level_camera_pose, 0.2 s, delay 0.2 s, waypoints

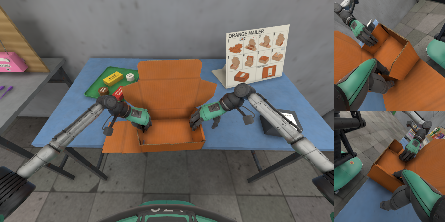R 170 529 341, 1 100 1, -100 1 -6, 75, tips 15 8 126, 21 98 126, 4 99 125, -13 98 122, -28 97 106. L -108 559 352, 0 99 15, -100 0 2, 0, tips 15 -38 124, 20 -50 125, 5 -50 125, -12 -49 121, -27 -48 109. Base. Head 0 48. Camera 577, 0 77 63, 100 0 0
R542632335501600501400501494075t500500500i500500500m500500500r500500500l500500500 L473640338500599515400500502000t500500500i500500500m500500500r500500500l500500500 B500500500 E500500

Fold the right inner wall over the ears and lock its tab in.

R543633335501600501400501495063t500507500i500492501m500494501r500499500 L472643338499599513400499503000t504469485i499514493m499506497r500504499l500501500
